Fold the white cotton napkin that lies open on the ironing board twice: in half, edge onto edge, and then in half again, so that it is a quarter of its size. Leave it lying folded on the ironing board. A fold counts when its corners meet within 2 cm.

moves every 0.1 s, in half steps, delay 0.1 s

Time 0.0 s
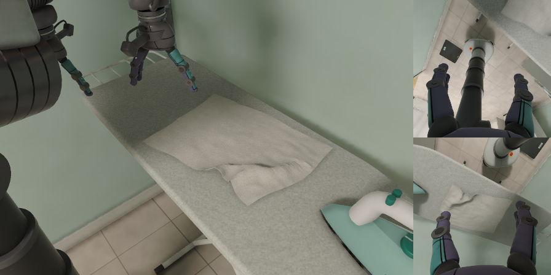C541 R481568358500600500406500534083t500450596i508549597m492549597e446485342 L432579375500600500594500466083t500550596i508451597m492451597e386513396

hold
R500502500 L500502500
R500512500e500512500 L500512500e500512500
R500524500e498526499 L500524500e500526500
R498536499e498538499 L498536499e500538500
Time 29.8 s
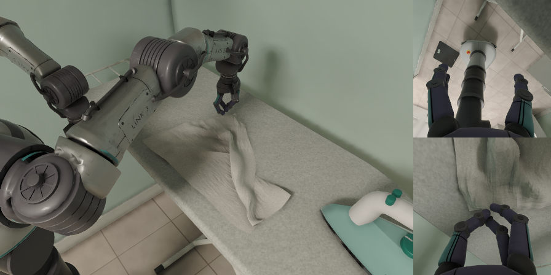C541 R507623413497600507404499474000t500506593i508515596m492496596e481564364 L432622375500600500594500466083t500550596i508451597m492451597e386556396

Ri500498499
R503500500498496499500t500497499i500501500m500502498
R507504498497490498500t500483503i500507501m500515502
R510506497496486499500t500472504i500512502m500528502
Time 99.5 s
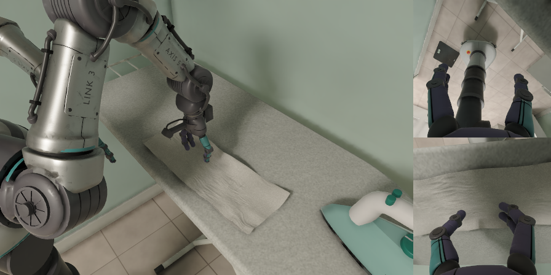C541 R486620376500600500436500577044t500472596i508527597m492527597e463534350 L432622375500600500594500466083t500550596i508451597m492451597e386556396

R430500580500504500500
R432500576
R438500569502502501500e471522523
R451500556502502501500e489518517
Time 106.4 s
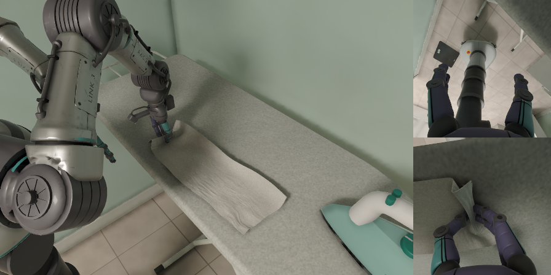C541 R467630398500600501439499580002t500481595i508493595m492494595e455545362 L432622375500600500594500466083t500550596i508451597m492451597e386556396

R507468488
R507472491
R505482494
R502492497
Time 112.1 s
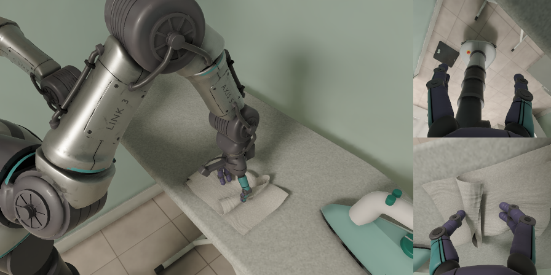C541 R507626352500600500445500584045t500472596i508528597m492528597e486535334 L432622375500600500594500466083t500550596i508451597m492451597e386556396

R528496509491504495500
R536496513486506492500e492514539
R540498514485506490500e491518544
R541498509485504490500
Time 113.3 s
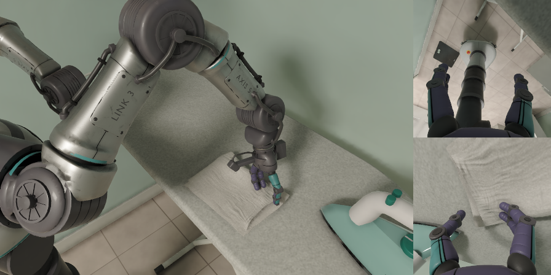C541 R523626348510597477461525589045t500472596i508528597m492528597e485542345 L432622375500600500594500466083t500550596i508451597m492451597e386556396

R501500496500502500500
hold
hold
hold
R505500494
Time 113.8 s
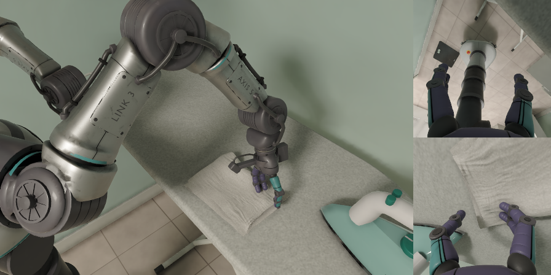C541 R524626347510597477462525589045t500472596i508528597m492528597e485542345 L432622375500600500594500466083t500550596i508451597m492451597e386556396

R510496487
R511484486498500499500
R509468489
R501452493503498500500
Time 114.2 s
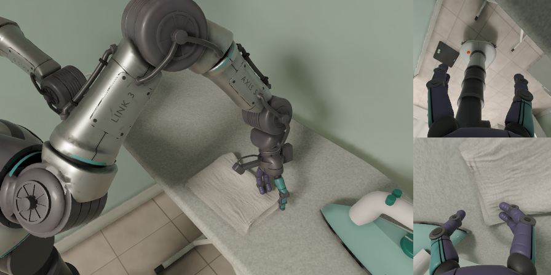C541 R526623345510597476462526589045t500472596i508528597m492528597e485540343 L432622375500600500594500466083t500550596i508451597m492451597e386556396

R490442497506496502500
R473436499514492508500
R459436501521490512500
R453438501524488511500
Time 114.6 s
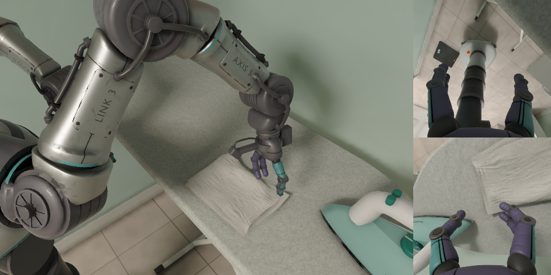C541 R521610345506599486456515589045t500472596i508528597m492528597e480531332 L432622375500600500594500466083t500550596i508451597m492451597e386556396

R455440502523488510500e459464445
R466454501517492508500e464476469
R478470503511494506500e473486486
R489484501e487494494
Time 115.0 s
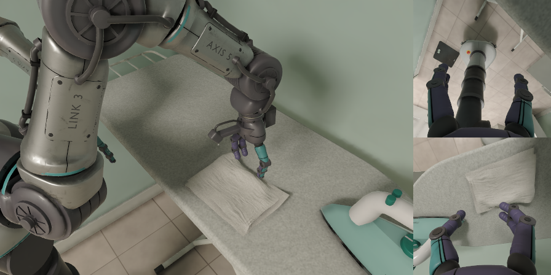C541 R513601345501600498451502587045t500472596i508528597m492528597e474526325 L432621375500600500594500466083t500550596i508451597m492451597e386556396

Re496498499
hold
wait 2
R500500500502500501500
hold
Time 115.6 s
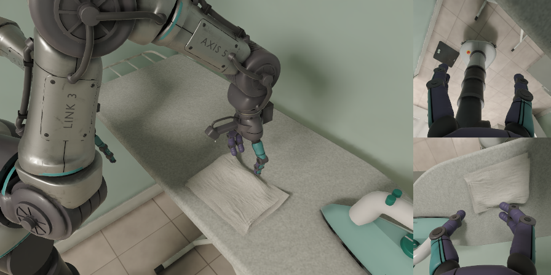C541 R513599345500600500449501586045t500472596i508528597m492528597e472525324 L432622375500600500594500466083t500550596i508451597m492451597e386556396

R500500500500500500500
hold
hold
hold
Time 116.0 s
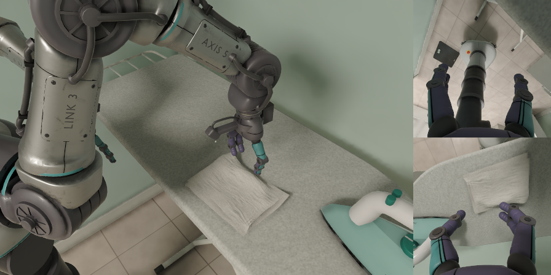C541 R513599345500600500449500586045t500472596i508528597m492528597e472525324 L432622375500600500594500466083t500550596i508451597m492451597e386556396

hold
hold
hold
hold
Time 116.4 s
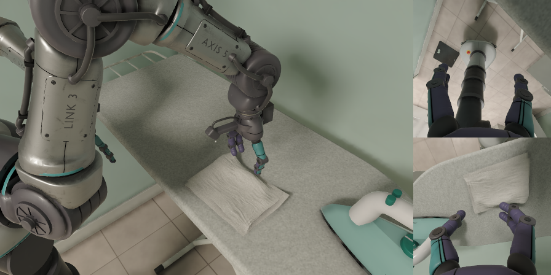C541 R513599345500600500449500586045t500472596i508528597m492528597e472525324 L432622375500600500594500466083t500550596i508451597m492451597e386556396

hold
hold
hold
hold
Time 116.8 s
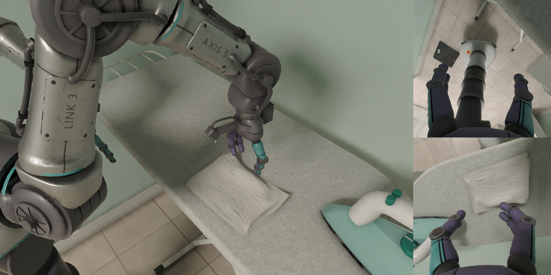C541 R513599345500600500449500586045t500472596i508528597m492528597e472525324 L432622375500600500594500466083t500550596i508451597m492451597e386556396

done
